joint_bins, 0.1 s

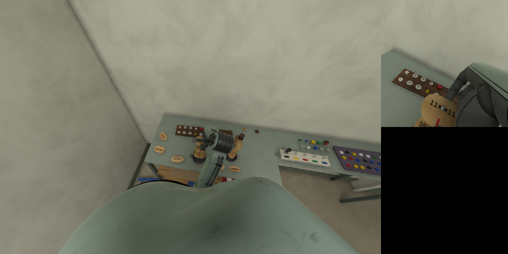R joints 69 4 136 23 -106 -1, 328 -339 244, 18 16 -97, 65 -76 0, 32, tips 20 20 135, 21 89 135, 8 54 76, -13 52 67. Torso joints 695. Base. Head -40 54. Camera 86 -47 886, 46 -38 -80, -64 -77 0

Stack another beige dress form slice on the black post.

130 124 125 130 134 126 36 128 128 127 128 128 128 128 128 128 128 128 128 128 128 128 128 128 128
